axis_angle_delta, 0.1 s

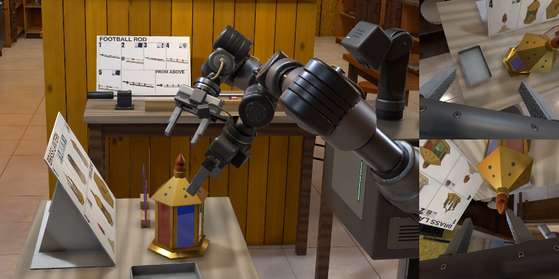R 505 -156 1095, 49 52 -70, -86 42 -29, 58. L 480 79 1064, 45 -28 -84, -53 -85 0, 110. Camera 684 1446 1559, -15 -95 -28, -99 15 3

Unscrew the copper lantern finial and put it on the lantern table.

right position: 0.2 1.9 -0.3; rotation: -0.11 0.66 -0.74 29.0
left position: 0.0 0.0 0.0; rotation: -0.24 -0.54 -0.81 0.1
